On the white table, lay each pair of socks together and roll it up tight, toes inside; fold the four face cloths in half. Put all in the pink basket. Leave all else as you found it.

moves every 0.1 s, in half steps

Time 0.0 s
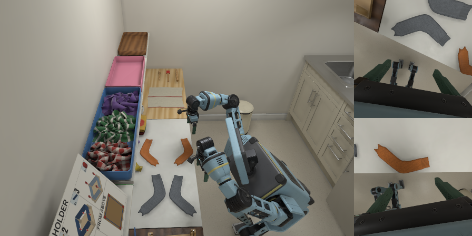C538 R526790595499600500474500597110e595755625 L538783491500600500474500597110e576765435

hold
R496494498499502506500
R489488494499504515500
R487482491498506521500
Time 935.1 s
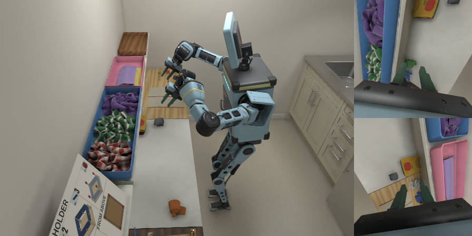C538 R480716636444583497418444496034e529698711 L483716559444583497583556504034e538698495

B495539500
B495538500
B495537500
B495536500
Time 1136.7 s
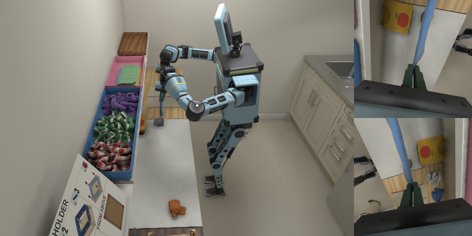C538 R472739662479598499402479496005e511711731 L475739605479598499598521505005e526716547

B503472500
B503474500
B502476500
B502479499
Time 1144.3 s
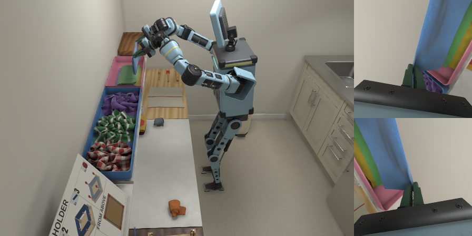C538 R428677694415553496447415497005e514682755 L431677637415553496553585503005e521682585

hold
hold
hold
hold
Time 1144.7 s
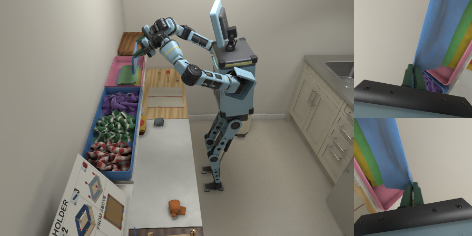C538 R428677694415553496447415497005e514682755 L431677637415553496553585503005e521682585

R494502499499500502500 L494502499499500502500
R485504499 L485504499
R476508498501500503500 L477508501501502503500
R470510500500500504500 L470510500500502504500
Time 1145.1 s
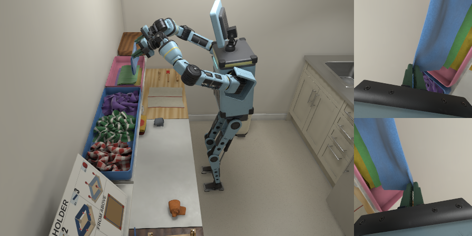C538 R426678694415553496447415498005e513682754 L429678637415553496553585503005e521682586

R470512500500500504500 L470510497500500504500
R470510500500500504500 L470508500500500504500
R470508500 L472508501500500504500
R470508500500502504500 L471510498
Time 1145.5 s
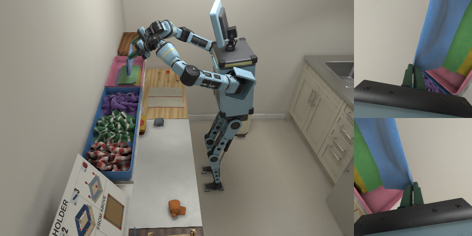C538 R419680694414550496450414497005e512684751 L422680637413550496550587502005e519684589

R469510499 L470510497500500504500
R469510499500500504500 L469510499
R470510500 L469510499500500504500
R470510500498500504500 L470508500
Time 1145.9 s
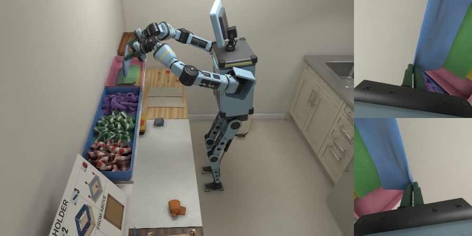C538 R412682694412548496452412498005e511686747 L415682637412548496548588502005e518686592

R471510498500500504500 L470508500500500504500
R470510500500500504500 L471510498
R471512498500500504500 L471512498500500504500
R473514499500500504500 L473512499500500504500
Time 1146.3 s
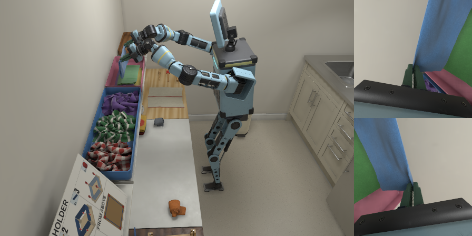C538 R406685693411546496454411498005e510688743 L409685636411546496546589502005e516688597

R473514499499500506500 L473514499500500504500
R473516499499500506500 L475514500499500506500
R475518500499502506500 L475518500499500506500
R475518500501500507500 L476518498501500507500
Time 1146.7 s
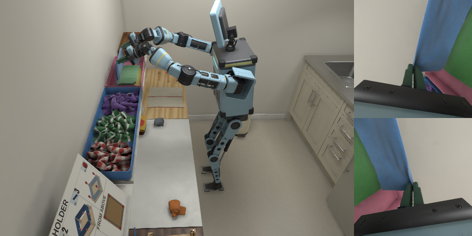C538 R400688693409542496458409499005e509691740 L403688636410542496542591502005e515691600

R478518499501500507500 L476518498501500507500
R479520500 L478518499499500506500
R484520500500500504500 L484520500500500504500
R491520500 L493520501
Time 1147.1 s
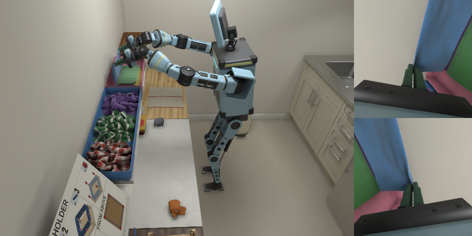C538 R396692693408538496462408498005e508694737 L398692636408539496539592502005e514694603

R503520499500500500500e500502509 L503520499500500500500
R512518499500500496500e502498513 L512520499500500496500
R522516501500500491500e499500518 L521518500500500491500
R527520501500500487500 L527518501500500487500e502494479
